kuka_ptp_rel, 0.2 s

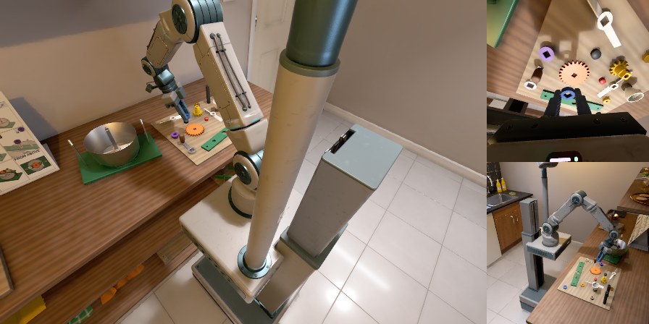R joints 6 35 4 97 -18 66 -30, 531 -83 114, -29 -23 -93, 61 -79 1, 26. Torso joints 509. Base. Camera -166 336 678, 43 -52 -74, -72 -69 6

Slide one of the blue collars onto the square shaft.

PTP_REL {A1 -3.73, A2 -0.25, A3 1.30, A4 -3.40, A5 0.68, A6 4.05, A7 2.33}
GRIP(16.9)
